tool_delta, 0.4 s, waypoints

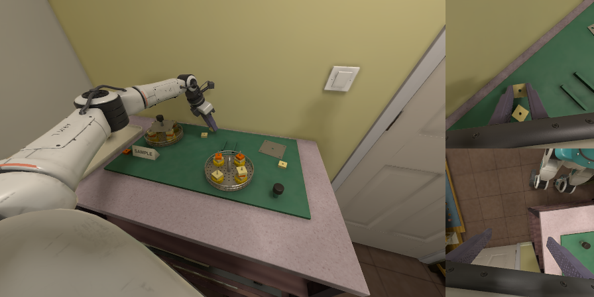R 428 170 39, 0 100 0, -85 0 52, 128. L -51 395 664, 33 90 29, 65 1 -76, 29. Base. Head 32 39. Camera 432, 0 63 78, 100 0 0

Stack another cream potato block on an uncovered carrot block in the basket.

R500500500 L457611425500500497496 B500500500
